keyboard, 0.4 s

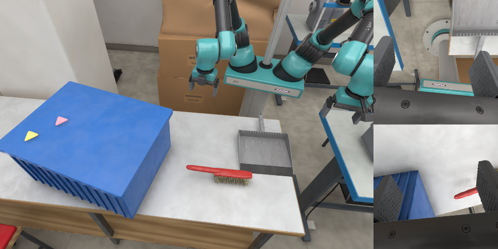R 82 634 772, 1 100 1, 93 -1 -36, 94. L 558 576 563, 0 100 0, -96 0 30, 94. Camera 1668, 1 75 67, 100 -1 0

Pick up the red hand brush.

R> d4 f26 s47 i2 e14 l3
